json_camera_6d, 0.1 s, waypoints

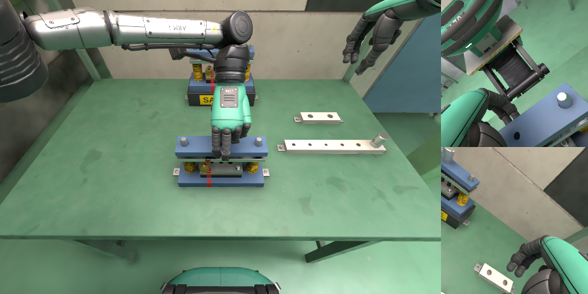R 291 -181 394, -1 62 78, 2 -78 62, 30, tips 15 25 125, 23 69 125, 6 69 125, -10 40 66, -22 39 59. L 2 -8 427, 0 62 78, 2 -78 62, 43, tips 15 -17 124, 23 -76 125, 6 -76 125, -10 -42 56, -22 -42 51. Base. Head 0 44. Camera 464, 0 -62 -78
{"right": {"position": [0.291, -0.181, 0.394], "rotation": [-1.000, -0.017, 0.007, 0.018, -0.784, 0.620], "gripper": 0.030, "thumb": [0.015, 0.025, 0.125], "index": [0.023, 0.069, 0.125], "middle": [0.006, 0.069, 0.125], "ring": [-0.010, 0.040, 0.066], "little": [-0.022, 0.039, 0.059]}, "left": {"position": [0.002, -0.008, 0.427], "rotation": [-1.000, -0.018, 0.011, 0.021, -0.784, 0.621], "gripper": 0.043, "thumb": [0.015, -0.017, 0.124], "index": [0.023, -0.076, 0.125], "middle": [0.006, -0.076, 0.125], "ring": [-0.010, -0.042, 0.056], "little": [-0.022, -0.042, 0.051]}, "base": [0.000, 0.000, 0.000], "head": [0.001, 0.771]}

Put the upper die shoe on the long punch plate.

{"right": {"position": [0.305, -0.173, 0.401], "rotation": [-0.995, 0.077, -0.057, -0.095, -0.780, 0.618], "gripper": 0.038, "thumb": [0.015, 0.020, 0.124], "index": [0.023, 0.074, 0.125], "middle": [0.006, 0.074, 0.125], "ring": [-0.010, 0.041, 0.066], "little": [-0.021, 0.039, 0.059]}, "left": {"position": [0.002, -0.007, 0.428], "rotation": [-1.000, -0.018, 0.010, 0.021, -0.782, 0.623], "gripper": 0.029, "thumb": [0.016, -0.032, 0.122], "index": [0.023, -0.069, 0.124], "middle": [0.006, -0.069, 0.123], "ring": [-0.009, -0.041, 0.058], "little": [-0.021, -0.042, 0.051]}, "base": [0.000, 0.000, 0.000], "head": [-0.003, 0.771]}
